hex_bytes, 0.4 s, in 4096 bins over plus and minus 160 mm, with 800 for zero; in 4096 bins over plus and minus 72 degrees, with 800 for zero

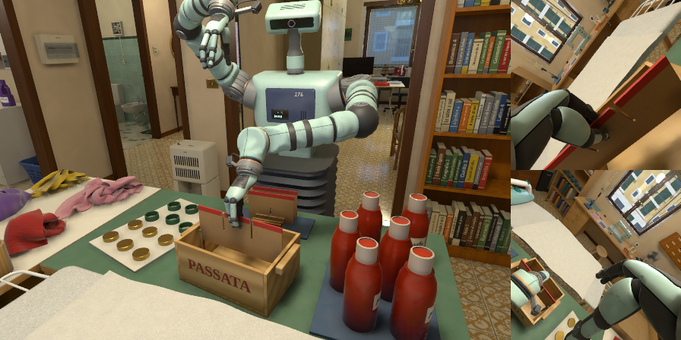R -88 23 796, 0 100 0, -38 0 -92, 81, tips 13 -10 103, 18 89 104, 3 90 105. L -54 378 644, 1 99 -11, 40 10 91, 0, tips 13 -32 105, 18 -43 106, 3 -46 105. Base. Camera 534, -1 36 93, 100 3 0

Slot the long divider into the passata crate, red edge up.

800800800800800800000800800800800800800800800800821841AA47FC7FD800FFF800800800800800800800800800800800800
